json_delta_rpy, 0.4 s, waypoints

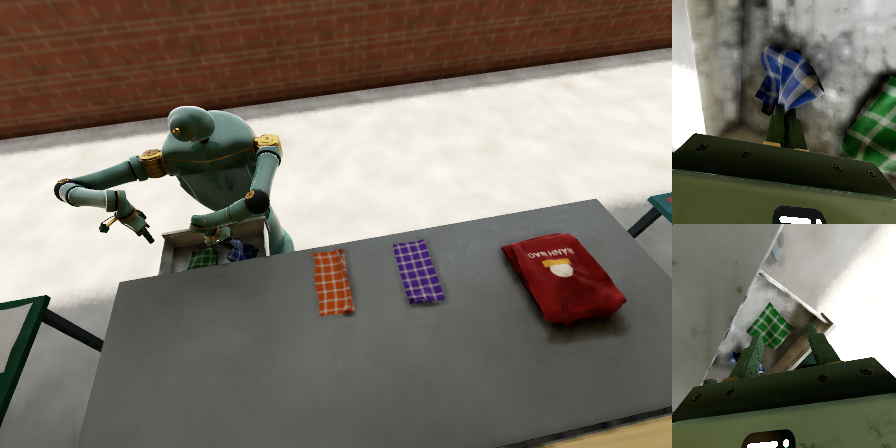R 418 -279 948, 0 -1 -100, -65 -76 1, 59. L 385 10 746, 0 38 -92, 1 -92 -38, 4. Base. Camera 1292 386 1955, -62 6 -78, 16 99 -4

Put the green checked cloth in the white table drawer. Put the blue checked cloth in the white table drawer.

{"right": {"position": {"x": -0.2, "y": 0.1, "z": -0.1}}, "left": {"position": {"x": 0.3, "y": -26.4, "z": -28.4}, "rotation": {"roll": 8.2, "pitch": -0.5, "yaw": -0.4}, "grip": 0.05}, "base": {"forward": 0.1, "left": 0.1, "turn_left": 0.0}}
